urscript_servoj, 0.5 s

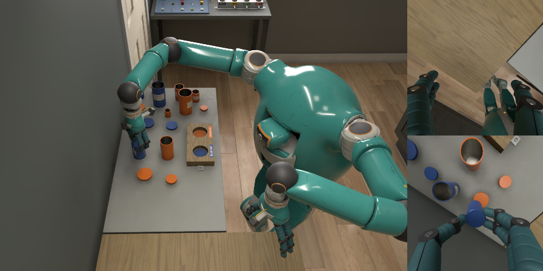R joints 93 70 -70 87 98 -93 -58, 523 -301 163, 0 -1 -100, -10 100 -1, 27, tips 0 -23 145, 12 22 146, -12 20 146. L joints 95 78 -60 111 -74 100 -33, 420 255 228, 0 0 -100, 0 -100 0, 126, tips 0 75 145, 12 -74 147, -12 -74 147. Torso joints 471. Base. Camera 877 561 1119, -42 -56 -71, -81 59 1
servoj([1.6209, 1.2168, -1.2288, 1.5120, 1.7046, -1.6230, -1.0065]) # right
rq_move(201) # right
set_thumb([0.000, -0.023, 0.145]) # right
set_index([0.012, 0.022, 0.146]) # right
set_middle([-0.012, 0.020, 0.146]) # right
servoj([1.6518, 1.3561, -1.0527, 1.9335, -1.2913, 1.7430, -0.5759]) # left
rq_move(0) # left
set_thumb([0.000, 0.075, 0.145]) # left
set_index([0.012, -0.074, 0.147]) # left
set_middle([-0.012, -0.074, 0.147]) # left
set_torso([0.471])
set_base([0.000, 0.000, 0.0000])

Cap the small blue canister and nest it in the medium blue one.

servoj([1.5436, 1.5097, -1.1625, 1.6145, 1.7671, -1.6580, -1.1885]) # right
rq_move(232) # right
set_thumb([0.000, -0.007, 0.140]) # right
set_index([0.012, 0.010, 0.142]) # right
set_middle([-0.012, 0.009, 0.142]) # right
servoj([1.6511, 1.3553, -1.0535, 1.9332, -1.2922, 1.7428, -0.5761]) # left
set_base([0.000, 0.000, -0.0001])
